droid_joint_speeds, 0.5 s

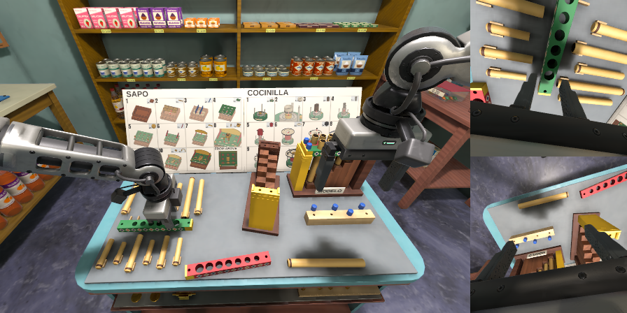R joints 132 50 -126 117 -68 77 -123, 381 -214 283, 0 0 -100, 0 100 0, 110. L joints 97 36 -127 100 -98 54 -21, 454 177 74, 12 0 -99, 99 2 12, 37. Torso joints 476. Base. Head 0 39. Camera 126 0 551, 78 0 -63, 0 -100 0

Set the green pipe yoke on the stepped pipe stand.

[0.00, 0.00, 0.00, 0.00, -0.01, 0.00, 0.00, 0.00, -0.24, -0.02, 0.10, -0.16, -0.14, -0.02, -0.02, 0.66, 0.002, 0.000, 0.000, 0.000, 0.00, 0.00]
